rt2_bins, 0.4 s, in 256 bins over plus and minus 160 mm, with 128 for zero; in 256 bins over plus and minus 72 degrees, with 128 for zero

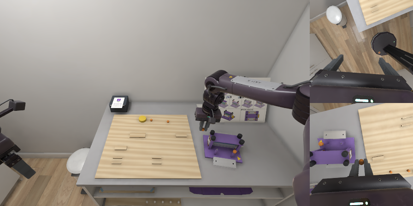R 523 -423 159, 0 1 -100, 42 91 0, 15. L 453 270 351, 0 0 -100, -71 -70 0, 110. Base. Camera 137 -29 739, 73 -25 -64, -32 -95 0

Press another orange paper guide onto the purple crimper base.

0 113 47 129 128 128 125 234 128 128 128 128 128 128 0 128 128 128
